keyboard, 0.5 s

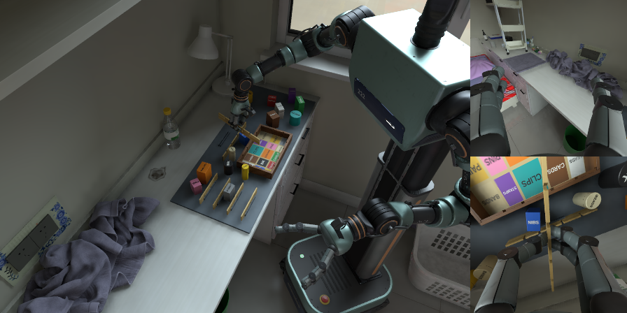R 2 1090 1155, -6 100 -6, -70 -9 -71, 0, tips 0 -7 144, 12 7 146, -12 7 146. L 131 814 411, -92 19 -33, -34 0 94, 126, tips 0 75 145, 12 -74 147, -12 -74 147. Base. Camera 1210, -1 74 67, 100 1 0

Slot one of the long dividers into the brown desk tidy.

R> d39 s18 q41
